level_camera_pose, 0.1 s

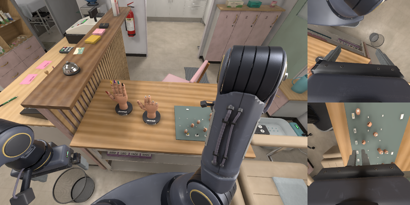R 312 604 373, 0 100 0, 6 0 100, 16. L -274 447 104, 0 100 0, -96 0 -27, 110. Camera 739, 0 76 65, 100 0 0
R578651343500600500506500600016 L432612276500600500404500473110

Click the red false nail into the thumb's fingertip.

R589659340500600499506501600016 L432612276500600500404500472110
